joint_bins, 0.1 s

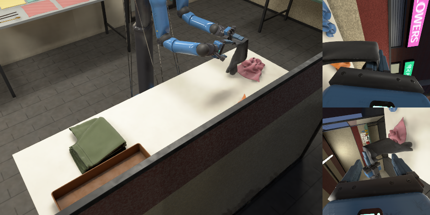R joints 24 4 103 -110 87 19, 542 -195 322, 53 79 -31, -17 -26 -95, 85. L joints -28 3 91 124 0 128, 608 -66 331, 88 -47 7, -20 -24 95, 8. Torso joints 826. Base. Camera 699 -1733 1246, -26 67 -69, 93 36 0

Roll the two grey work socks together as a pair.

128 128 128 128 128 128 232 128 128 128 117 128 115 0 128 128 128 128
